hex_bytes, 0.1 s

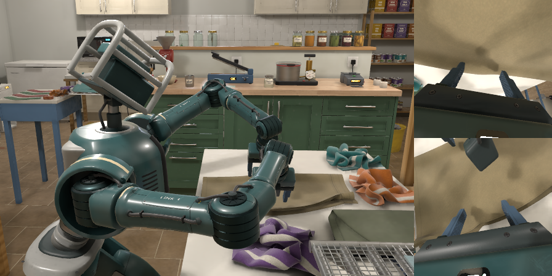R 180 469 999, 2 82 57, 100 1 -5, 80. L 189 467 1185, 2 88 47, -100 0 5, 79. Base. Camera 1312, 0 28 96, 100 0 0

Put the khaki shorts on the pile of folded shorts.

7FB801814800800800462802804819800800800479800800800
